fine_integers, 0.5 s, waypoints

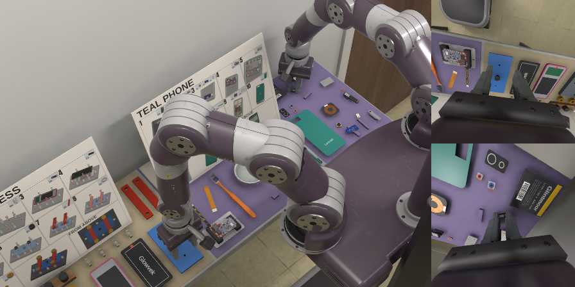R 527 -230 13, -1 0 -100, 83 56 0, 15. L 287 373 91, 0 0 -100, 0 100 0, 45. Base. Camera -296 679 1401, 48 -35 -81, -63 -77 -4
52655,-23042,1305,-14621,-27712,-2,1528,28679,37282,9091,69,31372,16,4483,0,0,0

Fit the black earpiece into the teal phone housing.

47260,-19377,4173,-10430,-29556,23,1174,28664,37269,9112,69,31367,8,4483,10,-3,0
